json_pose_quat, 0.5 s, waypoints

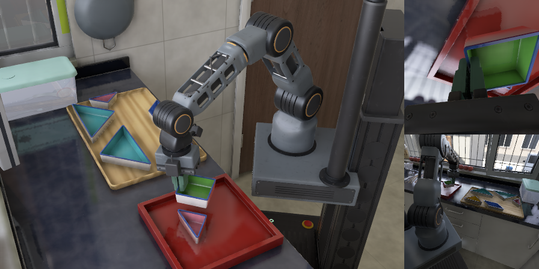R 359 391 90, -8 1 -100, -99 14 8, 3. Base. Camera 199 1226 827, 11 -81 -57, -99 -13 1
{"arm": {"position": [0.359, 0.391, 0.090], "rotation": [0.027, 0.654, -0.755, -0.032], "gripper": 0.003}, "base": [0.000, 0.000, 0.000]}

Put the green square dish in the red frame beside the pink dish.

{"arm": {"position": [0.356, 0.391, 0.065], "rotation": [0.036, 0.652, -0.757, -0.030], "gripper": 0.000}}
